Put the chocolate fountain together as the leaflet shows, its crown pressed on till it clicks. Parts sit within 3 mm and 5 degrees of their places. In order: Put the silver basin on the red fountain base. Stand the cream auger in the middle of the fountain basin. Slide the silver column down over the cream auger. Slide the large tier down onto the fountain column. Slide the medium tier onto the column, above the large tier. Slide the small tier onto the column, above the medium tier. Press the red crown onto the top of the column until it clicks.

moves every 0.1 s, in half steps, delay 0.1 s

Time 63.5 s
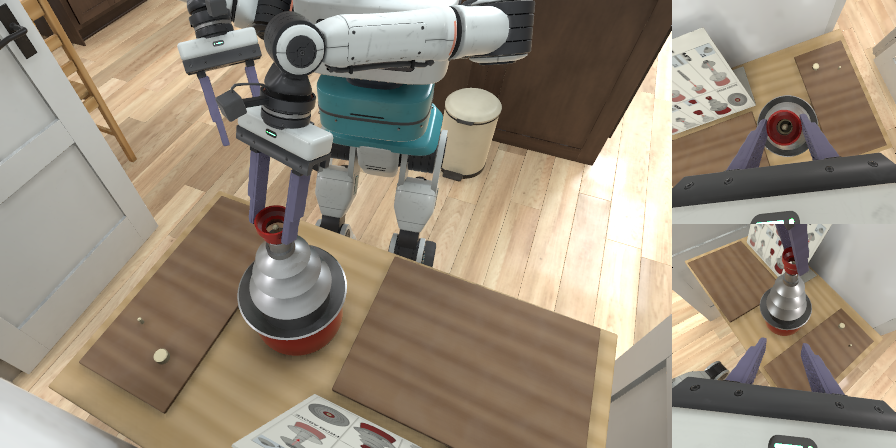C551 R453630404518582446405500468062e388587492 L469631353477593471421500562057e554582400

L503522501e508500497
L500520500
L500514500
hold
hold
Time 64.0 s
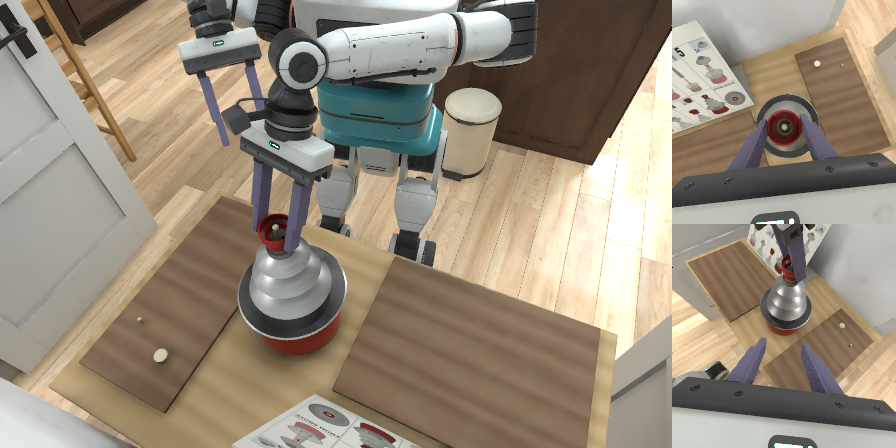C551 R453630404518582446405500468062e388587492 L469636353477593471421500562057e555583399

hold
L500510500
L499520498
L499530498
L499540498
R498502497500500500500
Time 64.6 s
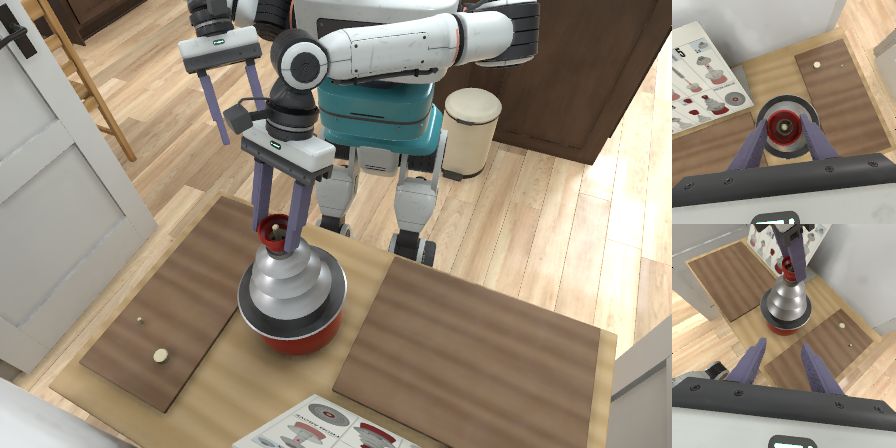C551 R453629404518582446405500468062e388587492 L469636353476592470421500561057e555583399

L500540500
hold
L500538500
L500526500
L501514502
L501504502
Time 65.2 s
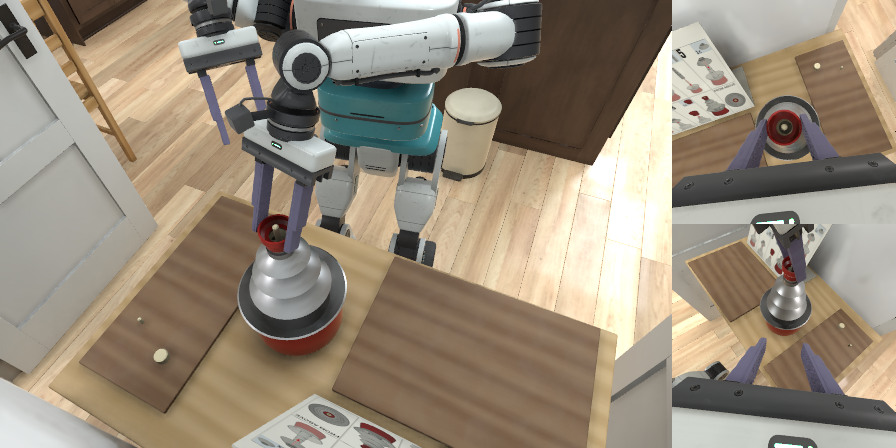C551 R453629404518582445405500468062e388587492 L469636353475592469421500561057e556583399

L501496502
L501490502
L500486500
hold
hold
